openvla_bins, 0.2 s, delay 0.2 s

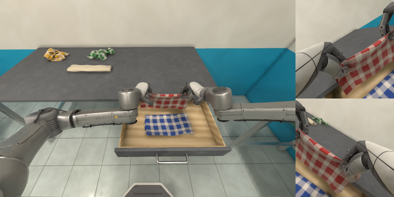R 208 -16 694, -25 42 87, -20 -91 38, 0, tips 18 46 132, 25 63 135, 7 63 135, -11 60 130. L 7 -14 692, 24 41 88, -18 91 -38, 0, tips 18 -47 132, 25 -63 135, 6 -63 135, -11 -58 131. Base. Head 0 48. Camera 1387, 0 -67 -75

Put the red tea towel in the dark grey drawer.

133 141 143 123 128 128 0 128 128 128 128 128 128 128 128 128 128 128 128 132 141 142 123 129 127 0 128 128 128 128 128 128 128 128 128 128 128 128 128 128 128 128 128
